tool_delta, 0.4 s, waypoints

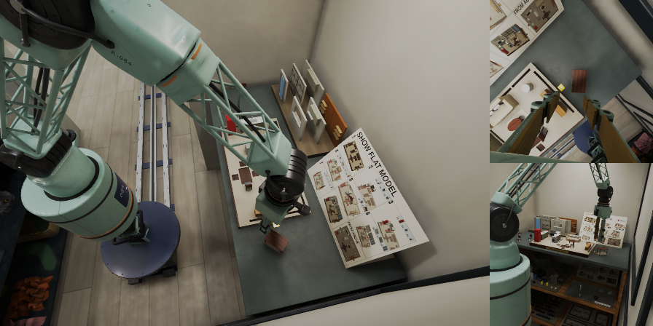R 86 805 278, -1 100 2, -64 1 -77, 63. Base. Camera 949, -1 84 54, 100 1 0

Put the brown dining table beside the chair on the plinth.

R542522541500502490500 B500500500
